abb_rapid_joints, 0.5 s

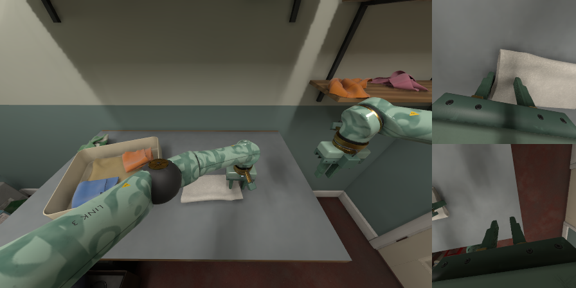R joints 120 64 -119 107 -112 94 11, 453 -356 178, 0 0 -100, -1 -100 0, 26. L joints 79 -17 -96 39 104 -94 88, 514 -90 17, 3 6 -100, 0 100 6, 44. Torso joints 332. Base. Head 0 40. Camera 153 -1 558, 77 0 -64, 0 -100 0
T_ROB_R: MoveAbsJ [119.6,64.5,-119.2,106.9,-111.8,94.5,11.4], vmax, fine, tool0;
T_ROB_R: g_MoveTo 25.8;
T_ROB_L: MoveAbsJ [79.0,-17.3,-96.2,39.1,103.9,-93.6,87.7], vmax, fine, tool0;
T_ROB_L: g_MoveTo 43.7;
Set_torso [332.2];
Set_base [0.0,0.0,0.0];
Set_head [0.1,40.0];

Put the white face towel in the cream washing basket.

T_ROB_R: MoveAbsJ [119.6,64.4,-119.2,106.9,-111.8,94.5,11.4], vmax, fine, tool0;
T_ROB_L: MoveAbsJ [79.0,-15.2,-96.4,42.2,103.8,-93.6,88.7], vmax, fine, tool0;
T_ROB_L: g_MoveTo 44.1;
Set_base [-0.1,-0.1,0.0];
